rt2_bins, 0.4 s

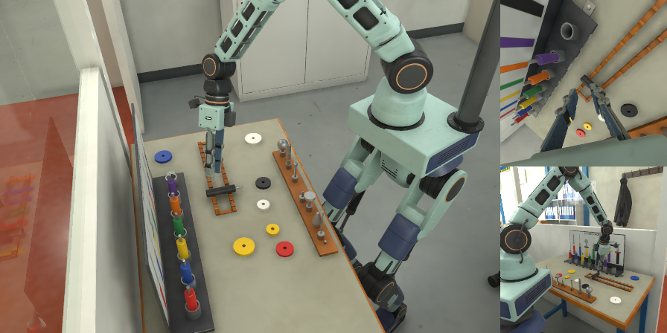R 480 -224 100, 30 24 -92, -77 -51 -38, 31. Base. Camera 891 630 946, -39 -63 -67, -83 56 -4

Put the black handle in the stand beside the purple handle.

0 115 138 123 84 123 166 198 128 128 128
